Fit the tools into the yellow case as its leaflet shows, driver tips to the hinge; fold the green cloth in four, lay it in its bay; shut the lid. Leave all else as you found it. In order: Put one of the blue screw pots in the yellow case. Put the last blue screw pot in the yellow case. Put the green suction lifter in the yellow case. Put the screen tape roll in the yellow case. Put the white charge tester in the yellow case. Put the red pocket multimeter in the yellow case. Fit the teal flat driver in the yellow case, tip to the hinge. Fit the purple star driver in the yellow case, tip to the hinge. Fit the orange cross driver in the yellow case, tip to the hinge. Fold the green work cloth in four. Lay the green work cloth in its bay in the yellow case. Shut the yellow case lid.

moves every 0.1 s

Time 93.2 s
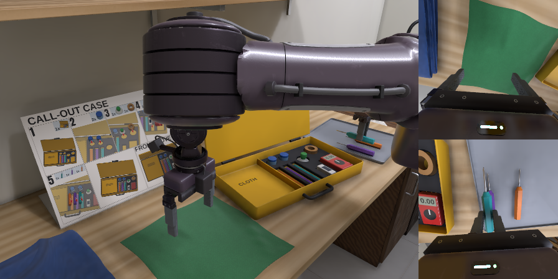C526 R635630520500600501571500571019e691526486 L492618394500600500559500581110e498521326

R451487461500506500500
R451491460500507500500
R451495459499507500500
R451498459499506500500
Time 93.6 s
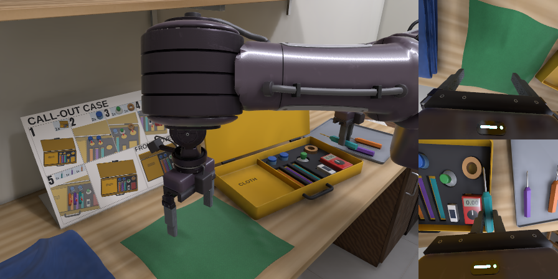C526 R612627502500600500578500563019e681528494 L492618394500600500559500581110e498521326

R451500459500506500500e453504527 Le501500501
R451503460500507501500e444502526
R452507462500507501500
R459515466500505500500
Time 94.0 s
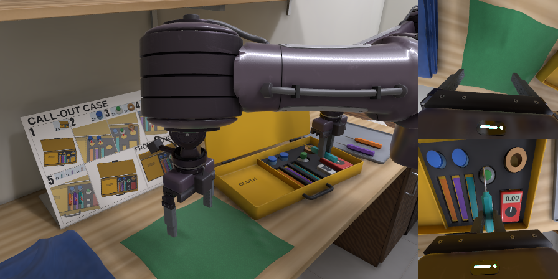C526 R593629487500600500583500556019e658530505 L491618394500600500559500581110e498521326

R469522472500503500500
R483524485500502501500
R496520495
R502511500
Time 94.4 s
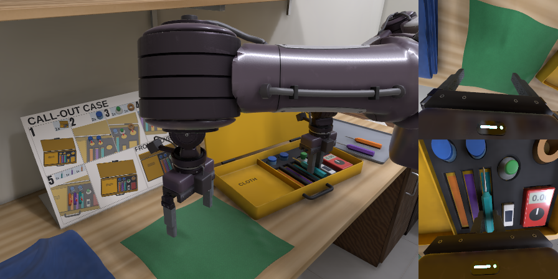C526 R584639480500600500585499553019e644535507 L491618394500600500559500581110e498521326

hold
hold
hold
R500500500500499500500
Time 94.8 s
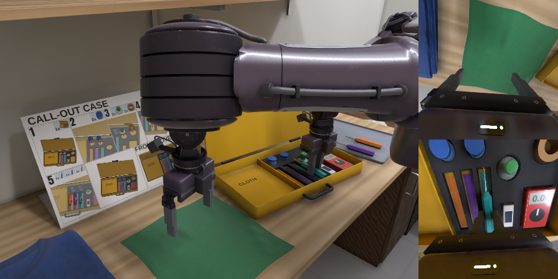C526 R585640480500600500585500553019e644535507 L491618394500600500559500581110e498521326

R500501501
R500504501
R501506499
R502504497
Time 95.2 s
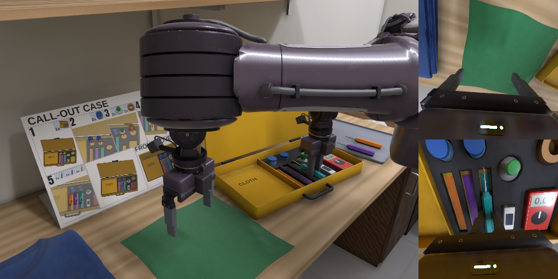C526 R584642480500600500584500554019e643536507 L492618394500600500559500581110e498521326

R503501496
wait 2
R501501499
hold
R501499500
hold
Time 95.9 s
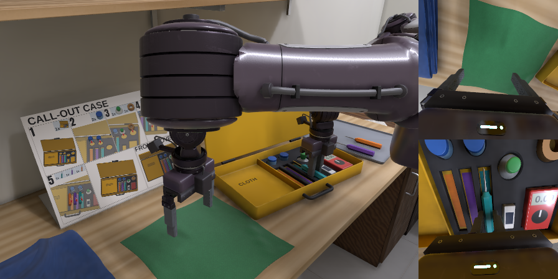C526 R585642479500600500584500554019e644536507 L492618394500600500559500581110e498521326

hold
hold
R500500499500500500510
R500500499500500500506
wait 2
